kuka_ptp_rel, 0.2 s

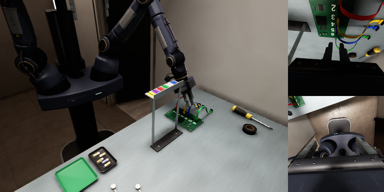R joints -58 25 -1 61 -11 110 55, 305 47 497, 0 0 -100, 0 -100 0, 110. L joints 16 32 -12 104 -23 7 4, 535 401 96, 50 10 -86, -19 98 0, 18. Torso joints 532. Camera 1068 -177 617, -73 43 -53, 52 86 -1

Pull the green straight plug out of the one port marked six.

L: PTP_REL {A1 0.16, A2 0.78, A3 0.07, A4 -0.58, A5 0.05, A6 -0.21, A7 0.01}
